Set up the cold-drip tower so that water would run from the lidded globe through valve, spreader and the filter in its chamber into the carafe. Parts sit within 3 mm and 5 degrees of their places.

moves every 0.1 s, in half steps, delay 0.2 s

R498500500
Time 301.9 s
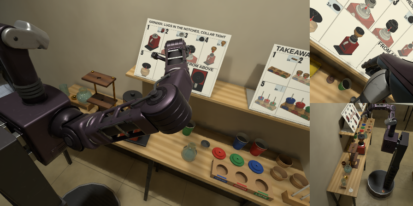C539 R535591403500600500548500587080t513490603i518589604m503590605r489590602l476588586e516555316

hold
Ri501500500r500491501l500498501
Rm501500500r500464495l502480506
Ri502500500m502500500r502447473l505455497
Rr502457456l506449473
Rl503469461
Rl502490471
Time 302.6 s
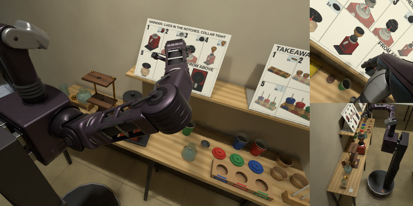C539 R535591402500600500549500587080t513490603i520589604m505590605r491536577l481542582e516555316

hold
Rt500501500i500499500m500499500r500501496l501500495
R500510500503504504500t500505501i500492501m500495500
R504528497506510511500t500505501
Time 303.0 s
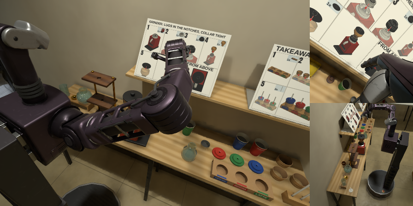C539 R535591402500600500549500587080t513489603i520589604m505590605r491533559l482532553e516555316

R511554494514518520500t500508501i500494501m500495500l500500499
R519576493519524529500m500495500
R529596491526530534500t500502500i501500500m500499500
R537608490530534533500t500510501i500494500m500495500r500500499l500500499
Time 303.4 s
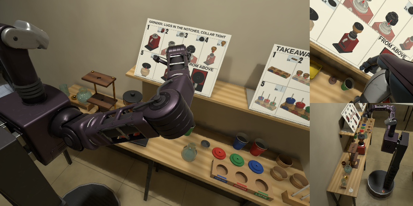C539 R536598402490599507556500583073t513497605i520581606m505584605r491534556l482533550e519562312

R545614490531536529500t500502500i500501500m500499500l500501500
R552616493533536525500t500512501i499496501m500493500r500500498l500500499
R560616498534534521500t500496499i500502499m500499500r500500501l500500501e518628475
R567614503533532513500i500501499r500500501e510608486
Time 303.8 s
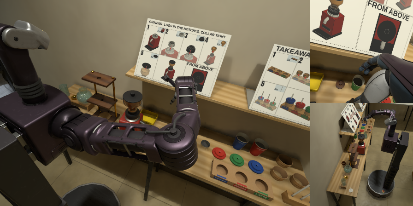C539 R545620401472591531574499567064t513503605i520579606m505580605r491534555l482533550e526584304

R573610502530532507500m500502500
R576610495529532505500i500501500
R576610481532530507500m500501500e493582495
R569608462534530508500
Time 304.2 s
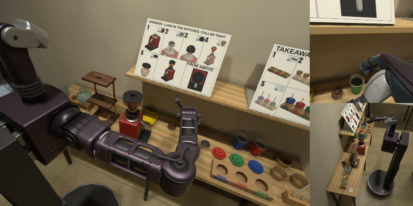C539 R559643402474578557588495548066t513500604i520580605m505579605r491534556l482533550e527604302

R557608440539530512500
R543604420543528513500
R530600404545526515500
R521594397545524515500
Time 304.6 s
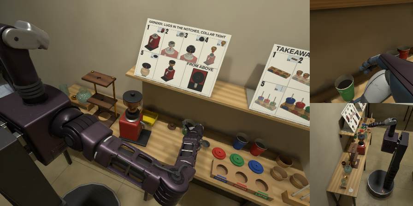C539 R572664394481558579596493528067t513500604i520580605m505580605r491534556l482533551e523621299

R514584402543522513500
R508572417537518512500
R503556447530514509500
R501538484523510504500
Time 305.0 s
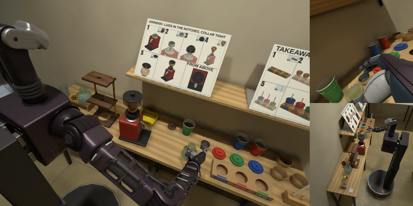C539 R577682374491530595599497511067t513500604i520580605m505580605r491534556l482533551e517632296

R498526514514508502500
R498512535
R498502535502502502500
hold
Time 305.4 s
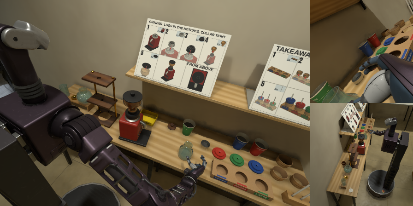C539 R577689372496516599600500504067t513500604i520580605m505580605r491534556l482533551e514642301

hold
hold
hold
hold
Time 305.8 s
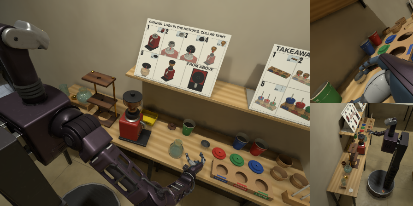C539 R577689375496515599600500504067t513500604i520580605m505580605r491534556l482533551e514643302

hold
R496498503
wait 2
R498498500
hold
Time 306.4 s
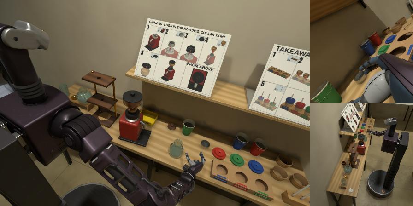C539 R577689375496515599600500504067t513500604i520580605m505580605r491534556l482533551e514642301

R494498501
R479498506
R457500511
R434502515
R422502519
R428500520500500498500
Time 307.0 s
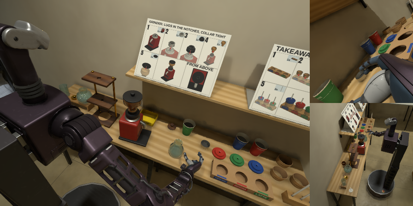C539 R572689376496515599600500504067t513500604i520580605m505580605r491534556l482533551e510644297

R443500524
R465500532
R482500540
R493498544
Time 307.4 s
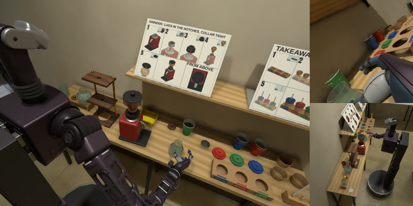C539 R559690380497516599600500503067t513500604i520580605m505580605r491534556l482533551e502650293

R495500543
R498498539
R499498531
R497500517
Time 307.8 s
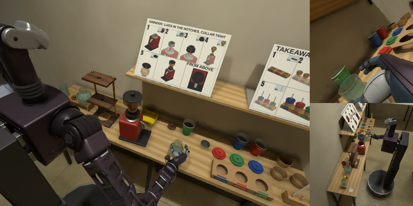C539 R557690389496516599600500504067t513500604i520580605m505580605r491534556l482533551e501654298

R497500507
hold
hold
Rt500502500i500499500m500499500
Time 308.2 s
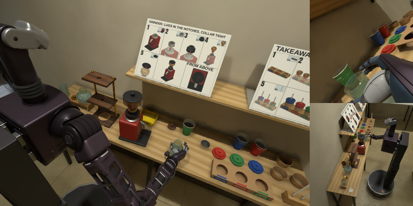C539 R557690392496516599600500504067t513500604i520580605m505580605r491534556l482533551e500656300

Rt500513500i500488500m500488500
Rt500513500
Rt500512500i500489500m500488500
Rt499500500i500499500m500498500
Rt500506500i500499500m500499499r500500499l501500499
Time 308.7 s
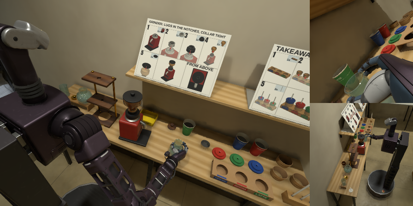C539 R557690392496516599600500504046t513510604i520568605m505569606r491534556l482533551e500656300

Rt501513499i500496500m500496499r500500497l501500498
Rt501519497i499493499m500493498
Rt501517497l501500498
R498486500t501518497i499489499m500489498r500500498l501500498
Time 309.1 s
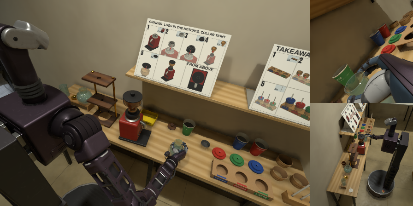C539 R557690392496516599600500504045t513511605i520569605m505569605r492534554l482533549e500656300

R496466499r500500498
R484456487500500500500r500500498l500500498
R464460468t502519497m500490498r500500498l500500498
R444474447
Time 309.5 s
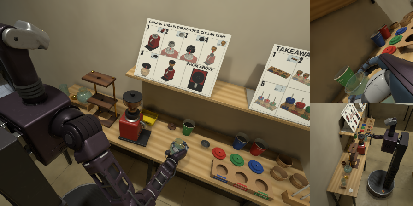C539 R555684390496516599600500504044t512511604i520568605m505568605r492533551l483533546e497656297

R429484431i499491499r500500498l500500498
R420490424
R420492424
R428492433502498500500r500501499l500501499
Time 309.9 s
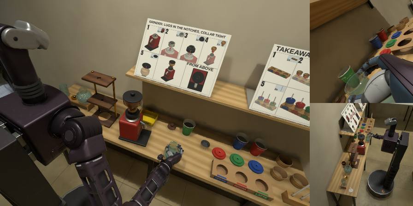C539 R544681377497516599600500503044t512511605i519568605m505568605r492533549l482533544e485653283

R440494447
R462496468
hold
Rt503519497r500501499l500501499
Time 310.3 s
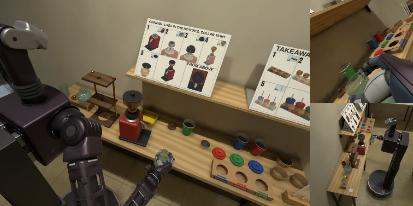C539 R532680365496516599600500504044t512511605i519568605m505568605r492534549l482534544e478644273

R499500504
hold
hold
Rr499501499
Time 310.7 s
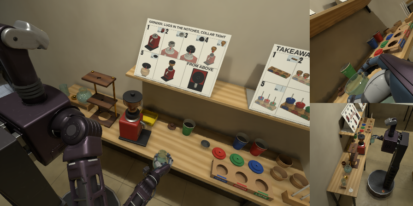C539 R532680365496516599600500504044t513511605i519568605m505568605r492535548l482535543e478644272

R498500502
R498502502
hold
hold
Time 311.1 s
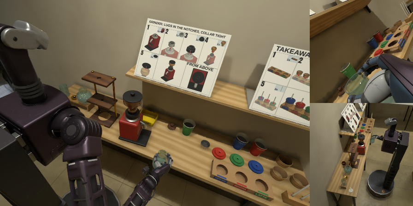C539 R531680365496516599600500504044t513511605i519568605m505568605r491536547l482535543e478644272

hold
B499503502
B498510506
B495520511
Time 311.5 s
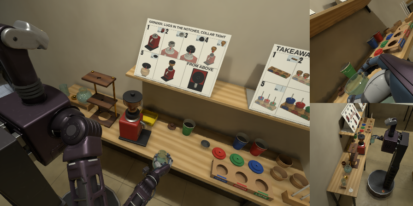C539 R531680365496515599600500504044t513511605i519568605m505568605r491536547l482535543e478644273

R495496505 B492531517
B489541522
B487549527
B485555531
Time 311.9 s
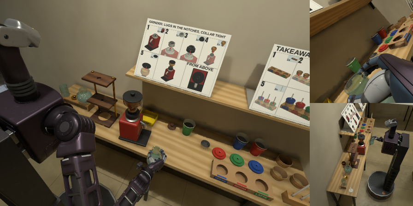C539 R515680376490516598599500510044t513511605i519568605m505568605r491536547l482535543e469644279

Rt501519497i500491499 B484561534
B483564536
B482567537
B481567538
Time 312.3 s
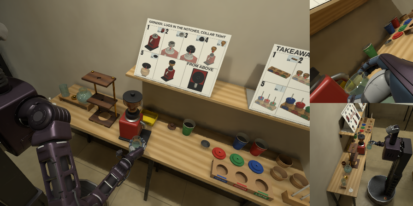C539 R489680390482516597598500519044t513511605i520568605m505568605r491536547l482535543e449644290

B481567538
B482564536
B484559533
B486553530
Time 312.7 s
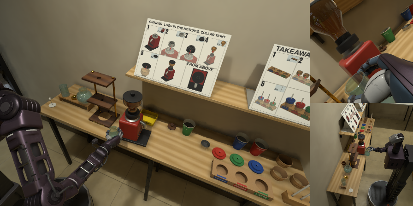C539 R454680404471516594596500529044t513511605i520568605m505568605r491536547l482535543e426644301

B488546526
B490538521
B493528516
B496518510
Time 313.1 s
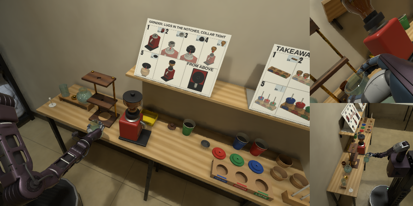C539 R429680412464516592593500537044t513511605i520568605m505568605r491536547l482535543e409644307

hold
hold
hold
R499502520500496500500 B500501500
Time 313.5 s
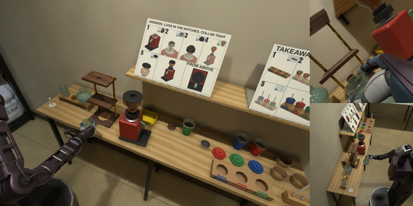C539 R423680414462516591592500538044t513511605i520568605m505568605r491536547l482535543e405644308

R497502541500494500500
R497504555500494500500
R501506553498494500500
R505506544498494500500
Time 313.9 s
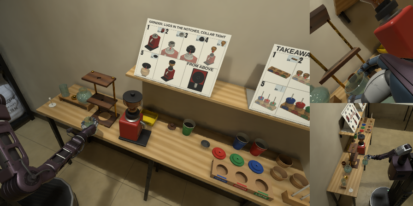C539 R423681420459515590591500541044t512511605i520568605m505568605r491536547l482535543e407647313

R506504535
R513504542t503519497m499491499
R520504556
R526504567
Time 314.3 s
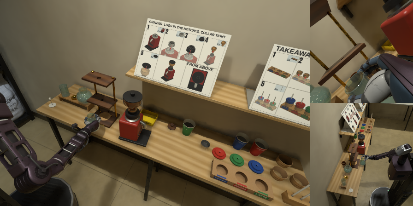C539 R425682428457515589590500544044t513511605i520568605m505568605r491536547l482535543e410650320

R526506569
R526506567
R523504563
R519502554
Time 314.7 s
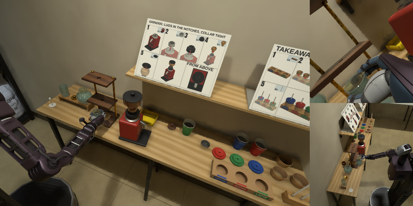C539 R430684442457515589590500544044t513511605i520568605m505568606r491536547l482535543e414654333

R515502538
R508502521
hold
hold
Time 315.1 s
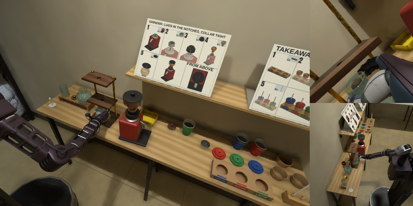C539 R433684451457515589590500544044t513511605i520568605m505568606r491536547l482535543e417655342

hold
hold
R498498500
hold
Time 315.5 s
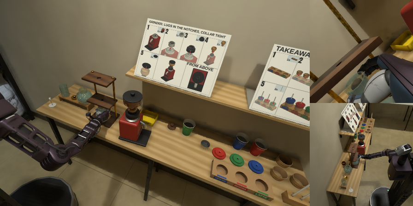C539 R433684451457516589590500543044t513511605i520568605m505568606r491536547l482535543e416655342

Rt501519497
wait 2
R502498514
R504498526
R507500529
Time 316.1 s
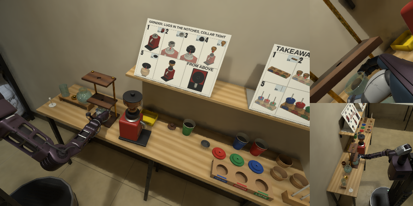C539 R433684451457516589590500543044t513511605i520568605m505568606r491536547l482535543e417655342

R504506522
R502502512
R499500504
hold
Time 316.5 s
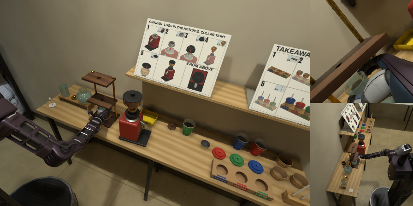C539 R435685456457516589590500544044t513511605i520568605m505568606r491536547l482535543e418655347

hold
Rt500510499i500495500m500495499
Rt499500500i500500501m500500501
Rt500498500i500502500m500502500
Rt500496500i500504500m500504500
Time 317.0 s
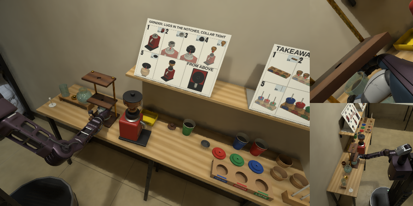C539 R435685456457516589590500543045t513511605i520568606m505568606r491536547l482535543e418656347

Rt500490500i500511499m500510499r500500501l500500501
Rt500489500m500510500r501497503l501498503
Rt500493500r500498505l501498504
Rm500502500r500499503l500499503
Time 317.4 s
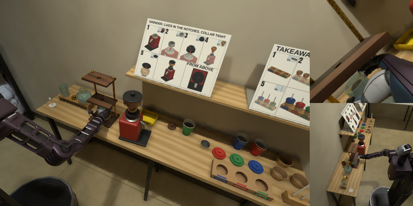C539 R435685456457516589590500543064t513501605i520578605m505577606r491535548l482534544e418656347

R502498489r500500502l500499502
R511496472r500500502l500500503
R520496452l501500503
R526498439r500500502
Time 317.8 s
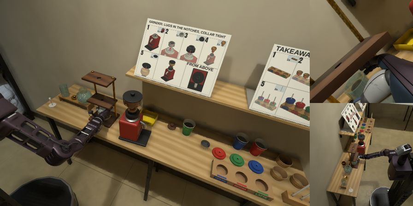C539 R435685455457516589590501543068t513498605i520580605m505579606r492533552l482533547e419654345

R527498434t500501500r500500502
R528498436l500500501
R521498454
R508500478r500500501
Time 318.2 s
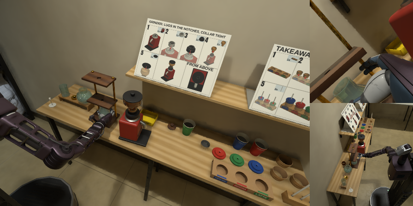C539 R441685443457516589590500543068t513499605i520580605m505579606r492533554l482533550e424645338

hold
hold
hold
hold
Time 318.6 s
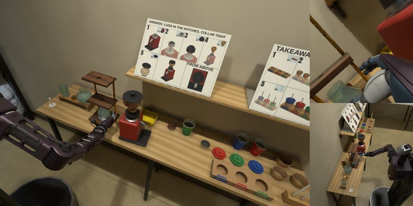C539 R443685438457516589590500543067t513499605i520580605m505579606r492533555l482533550e425643337

Rt500497500i498503501m500487497
Rt500494500i496506500m499469485
Rt500492499i494507499m500461466
Rt500493498i495506498m501473463
Rt500496499m501489474
hold
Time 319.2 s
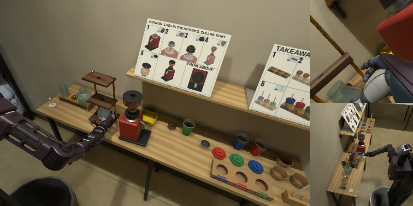C539 R443685438457516589590500543059t513492604i515587605m504542581r492533555l482533550e425643337

Rm500499496
hold
hold
R478502504496490499500t500512501i499488501
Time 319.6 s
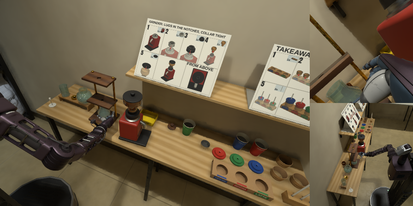C539 R443685438457516589590500543060t513489603i513588604m505536563r492533555l482533550e425643337

R457506507491480497500
R427510514485468494500t500514500i500487500
R406512518478458492500t500512500i500489500
R392516520474452488500t500514500i500488500
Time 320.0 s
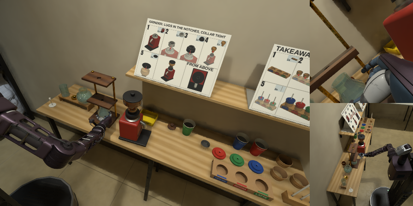C539 R435686439447521582584502554041t513502604i513575605m505536562r492533555l482533550e428640338

R386518519473448486500t500514500i500488500
R384518520475446484500t500504500i500497500
R384516522477446482500t501508499i501493499m500500498r500501498l500500498
R394510522480454479500t500502500i500497500m500501500r500501500l501500500
